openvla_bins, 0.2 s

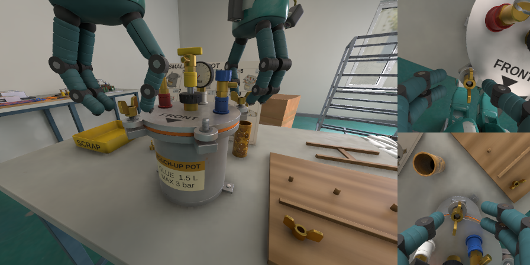R 87 -74 243, 0 91 40, 36 38 -85, 45, tips 0 -33 145, 12 29 147, -12 29 147. L -102 -42 179, 0 92 40, 100 1 -2, 44, tips 0 32 145, 12 -29 146, -12 -29 146. Base. Head 13 24. Camera 223, 0 -91 -41

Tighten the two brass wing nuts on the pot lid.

135 128 129 128 128 128 90 128 128 128 128 128 128 128 128 128 125 130 123 128 128 128 89 128 128 128 128 128 128 128 128 128 128 128 128 128 128
